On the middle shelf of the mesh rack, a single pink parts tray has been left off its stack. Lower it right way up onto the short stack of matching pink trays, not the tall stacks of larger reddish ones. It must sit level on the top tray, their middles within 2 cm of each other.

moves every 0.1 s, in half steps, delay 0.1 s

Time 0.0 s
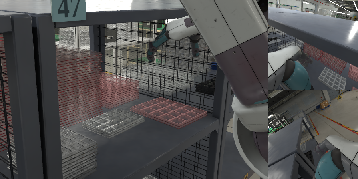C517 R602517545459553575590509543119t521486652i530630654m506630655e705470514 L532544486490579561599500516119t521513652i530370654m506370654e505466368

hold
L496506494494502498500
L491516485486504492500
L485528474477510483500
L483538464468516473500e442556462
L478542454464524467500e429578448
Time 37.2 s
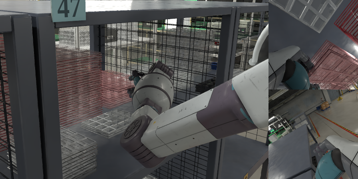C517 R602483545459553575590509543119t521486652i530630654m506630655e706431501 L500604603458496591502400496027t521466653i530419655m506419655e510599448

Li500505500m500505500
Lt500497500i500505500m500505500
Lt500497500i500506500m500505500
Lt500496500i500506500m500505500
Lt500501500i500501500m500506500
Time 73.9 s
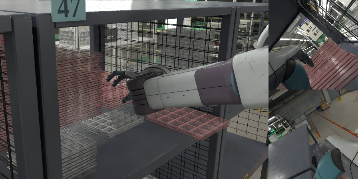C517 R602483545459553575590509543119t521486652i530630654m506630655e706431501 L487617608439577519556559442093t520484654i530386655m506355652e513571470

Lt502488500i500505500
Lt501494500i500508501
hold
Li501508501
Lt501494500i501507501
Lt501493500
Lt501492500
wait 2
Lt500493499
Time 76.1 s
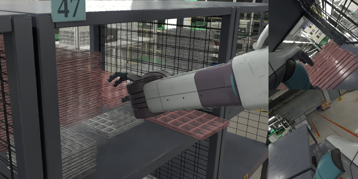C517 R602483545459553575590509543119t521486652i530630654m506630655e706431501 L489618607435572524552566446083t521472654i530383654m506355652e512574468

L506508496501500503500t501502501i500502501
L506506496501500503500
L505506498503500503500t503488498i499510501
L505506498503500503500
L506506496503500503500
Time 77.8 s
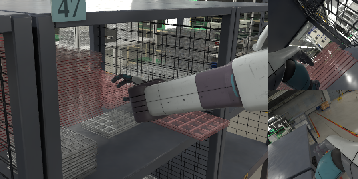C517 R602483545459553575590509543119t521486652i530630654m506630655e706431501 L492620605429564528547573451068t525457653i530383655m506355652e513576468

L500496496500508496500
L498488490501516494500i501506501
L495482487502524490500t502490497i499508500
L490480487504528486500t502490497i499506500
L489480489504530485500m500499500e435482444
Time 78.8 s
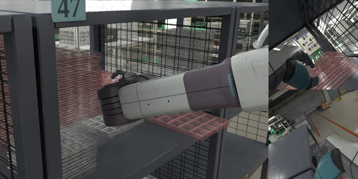C517 R602483545459553575590509543119t521486652i530630654m506630655e706431501 L490613602454572552539569439052t528444651i530391655m506354652e491571449

hold
Lm500499500
Lt497506502i500507500
L500500500t498507501i500510500
Lt498512502
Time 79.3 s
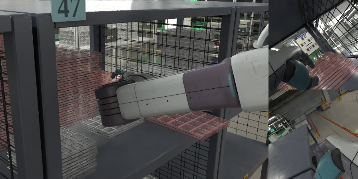C517 R602483545459553575590509543119t521486652i530630654m506630655e706431501 L490613602455572552539569438054t526449652i530399655m506353652e491571448

Lt498518504i500505500
Lt497519504
Lt497518503
Lt498515501
Lt498513500
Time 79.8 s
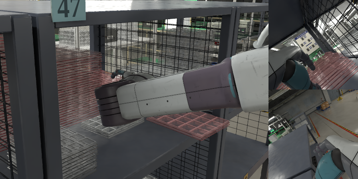C517 R602483545459553575590509543119t521486652i530630654m506630655e706431501 L490613602455572552539569438076t523473656i530402655m506353652e491571448

Lt498512500
Lt498512499
Lt498511499
Lt499510498
Lt499511498
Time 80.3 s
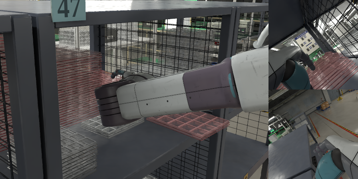C517 R602483545459553575590509543119t521486652i530630654m506630655e706431501 L490613602455572552539569438095t520492655i530402655m506353652e491571448

L499500502t499509498
L496500509500494496500
L493500517499488493500
L491498522498482488500
L487498525499476487500
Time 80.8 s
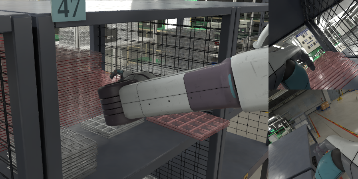C517 R602483545459553575590509543119t521486652i530630654m506630655e705431501 L489613605455575548547566441102t519500653i530402655m506353652e495572453

L487502525498478488500e538496544
L488506519499482493500
L489506511500490496500
L497510503
L498510499
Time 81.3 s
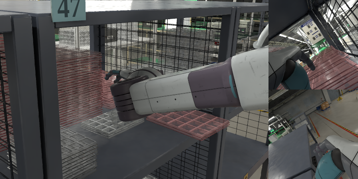C517 R602483545459553575590509542119t521486652i530630654m506630655e706431501 L486615609455579542559562448102t519500653i530402655m506353652e501572460

L500510500i500501499
L500508500i500501499
Li500503499
Li500505499
Li500508500
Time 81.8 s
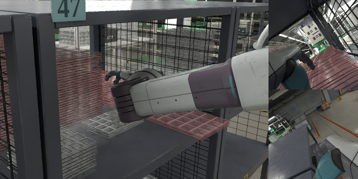C517 R602483545459553575590509543119t521486652i530630654m506630655e706431501 L486616608454578542559562448103t519500653i530400654m506353652e502572460

Lt502491500i500503501
Lt502483502i500500501
Lt501484502i500499500
Lt501484501i500505500
Lt501484500i500508500
Lt502484500i500510500
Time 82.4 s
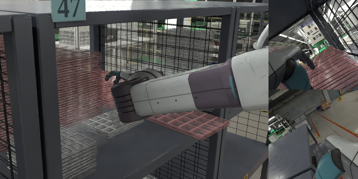C517 R602483545459553575590509543119t521486652i530630654m506630655e706431501 L487616608454578542559562448086t521482655i530399655m506353652e502572460

Lt501484499i499510499
Lt501484499
Lt501484499i499510499
Lt501484499i500510499
hold
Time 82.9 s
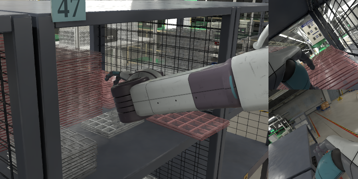C517 R602483545459553575590509543119t521486652i530630654m506630655e706431501 L486616608454578542558562448080t521475656i529399655m506353652e502573460

Li501510499
hold
Lt501489499i501509500
Lt501490499i501508500
Lt501489498i500507500
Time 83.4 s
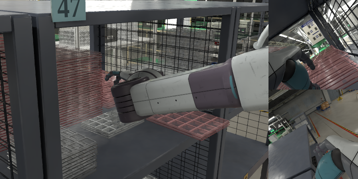C517 R602483545459553575590509543119t521486652i530630654m506630655e706431501 L487616608454578542559562448070t521466656i531400655m506353652e502572460

L499506502t501488498i499508500
L500506500499500502500t501488498i498508500
L503506499501500503500t502488498
L503506497503500503500t502488498i498510499
L504508495502500505500t502489498i499510499
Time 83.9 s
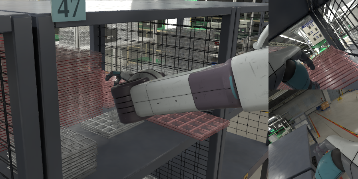C517 R602483545459553575590509543119t521486652i530630654m506630655e706431501 L487616608453577543557564449063t522460655i529400655m506353652e502573459

L504510495502500505500t502489498i500510499
L504510495503500503500t502490498i501510499
L504510495503500503500t501491498i502510499
L504510495503500503500i502510499
L506510496503500503500i502510499
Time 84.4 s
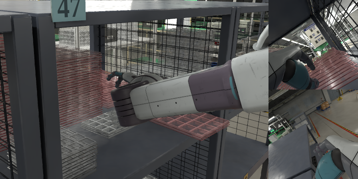C517 R602483545459553575590509543119t521486652i530630654m506630655e706431501 L489616607449573546554569452054t524451654i531402655m506353652e502575458

L506510496502500505500
L506510496502500505500i500509499e501502498
L507510494503500503500i498508500e499502497
L507510494503500503500i497508500
L505512493503500503500
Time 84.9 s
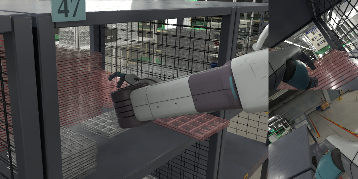C517 R602483545459553575590509543119t521486652i530630654m506630655e706431501 L490617605446569549551573455050t524447653i530401655m506353652e502576457

L504510495502500505500
L504510495502500505500i499509499
L507510494503500503500
L504510495501500503500i499508499
L504510495501500503500
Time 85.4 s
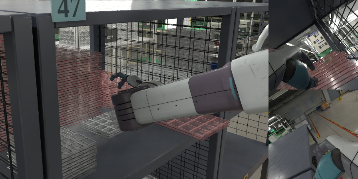C517 R602483545459553575590509543119t521486652i530630654m506630655e706431501 L491617604443564551548577457050t524447653i529402655m506353652e502578457

hold
Li499508500
hold
hold
L499496497493502495500i499509499
L498482495491502490500
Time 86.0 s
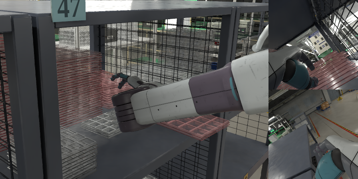C517 R602483545459553575590509543119t521486652i530630654m506630655e706431501 L492616604444566551549575456049t524447653i527404655m506353652e501578456

L497468492487502486500e473470491
L499458491485504485500e470462489
L499456491487504486500e473464491
L501470492489504489500
L501482498494502493500
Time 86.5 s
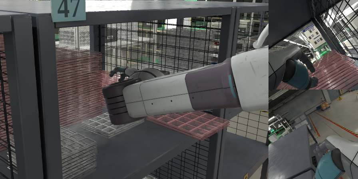C517 R602483545459553575590509543119t521486652i530630654m506630655e706431501 L492608601454577544555564447046t524447652i527410654m506353652e495571454

hold
hold
hold
Lt501497499
L501500498t502506500
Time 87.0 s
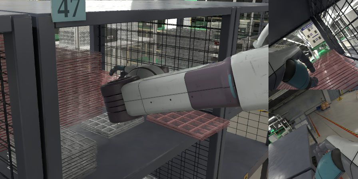C517 R602483545459553575590509543119t521486652i530630654m506630655e706431501 L492608601454577544556564446045t524447652i527410654m506353652e495570453

hold
Lt498520505
Lt497520504
Lt496521503
Lt497521501
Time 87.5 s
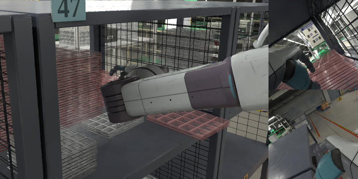C517 R602483545459553575590509543119t521486652i530630654m506630655e706431501 L492608601454577544556564446068t523469656i527410654m506353652e495570453

Lt497521500
Lt497521499
Lt497521497
Lt497521496
Lt498517496
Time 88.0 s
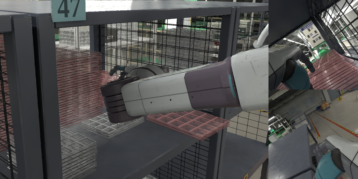C517 R602483545459553575590509543119t521486652i530630654m506630655e706431501 L492608601454577544556564446100t518501655i527410654m506353652e495570453

L497500501
L489500506
L477498512
L468500519498500499500
L463502521e502488510
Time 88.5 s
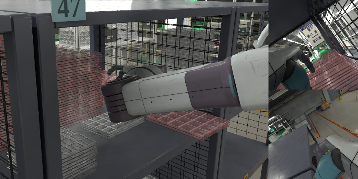C517 R602483545459553575590509543119t521486652i530630654m506630655e706431501 L488608604454578544556563446110t517511652i527410654m506353652e495570455

L465504522e505488513
L468504523
L480508517501500498500
L489512506
L497510501
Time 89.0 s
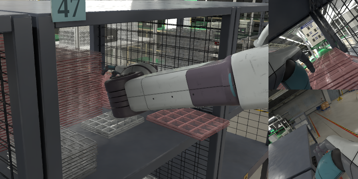C517 R602483545459553575590509543119t521486652i530630654m506630655e706431501 L481609608455578543556562446111t517512652i527409654m506353652e497568457

L498510499
L501510498
L502508494
L507508488498500499500
L512506481
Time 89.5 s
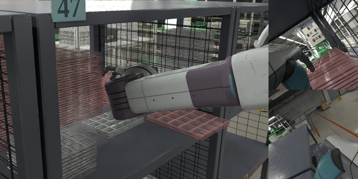C517 R602483545459553575590509543119t521486652i530630654m506630655e706431501 L482610607455578544556563446112t517512652i526405655m506353652e497569456

L515506476e487502484
L518506473e486500483
L520504474
L520506474
L519506476
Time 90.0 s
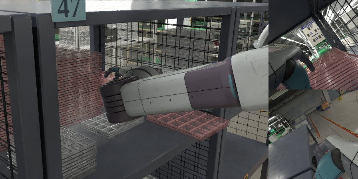C517 R602483545459553575590509543119t521486652i530630654m506630655e706431501 L486610601455578544556563446113t517512652i526405655m506353652e493571452

L518506477
L515506480
L511506485
L506506492
L502504494
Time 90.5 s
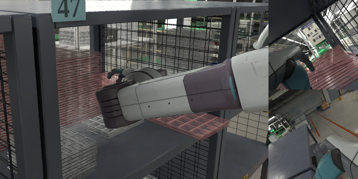C517 R602483545459553575590509543119t521486652i530630654m506630655e706431501 L490610596455578544556563446113t517512652i526404655m506353652e492572449

L502498496
L501492498e496488500
hold
hold
L503502499
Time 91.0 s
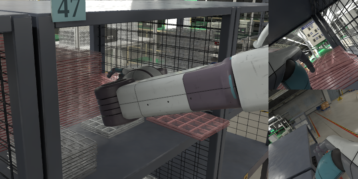C517 R602483545459553575590509543119t521486652i530630654m506630655e706431501 L490609596455578543556562446111t517512652i527409654m506353652e491571449

hold
L502498501
L508486506500504500500
L518472514499508502500
L532464533501514503500
L544464549502520501500e509476525
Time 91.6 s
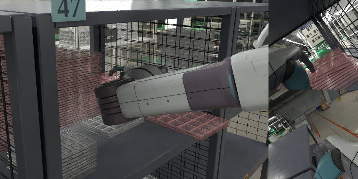C517 R602483545459553575590509543119t521486652i530630654m506630655e706431501 L493605598456578545554563443110t517512652i527409654m506353652e492569450

L549470558502524501500e513474532
L548476562502524501500e518478534
L548484566502524501500e525484537
L542484566502522501500e527484538
L530490556502518501500e525486533
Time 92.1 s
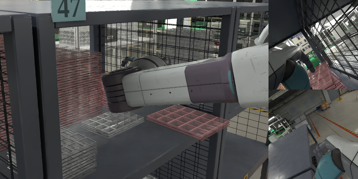C517 R602483545459553575590509542119t521486652i530630654m506630655e705431501 L506598615466577554540564434110t517512652i527410654m506353652e497563460

L515496546503514499500
L501498533501508498500
L493500525
L491498522
L495500522
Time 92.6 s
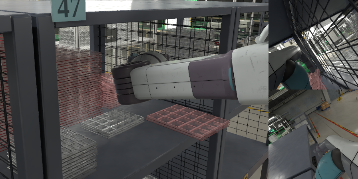C517 R602483545459553575590509542119t521486652i530630654m506630655e706431501 L508597625471577557535564431111t517512652i527410654m506353652e503561466

L497500523
L496502524
L498500525
L496500524
L496500524e520490519
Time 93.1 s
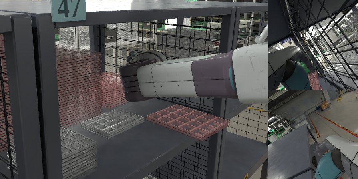C517 R602483545459553575590509542119t521486652i530630654m506630655e706431501 L507597633471577557535564431111t517512652i527410654m506353652e508560471

L498500521
L497498516
L499498513
hold
L498500499
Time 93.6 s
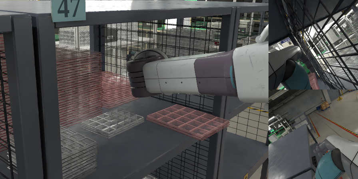C517 R602483545459553575590509543119t521486652i530630654m506630655e706431501 L507597637471577557535564432111t517512652i527410654m506353652e512559474

L504498491
L509496484
L507496488
hold
hold
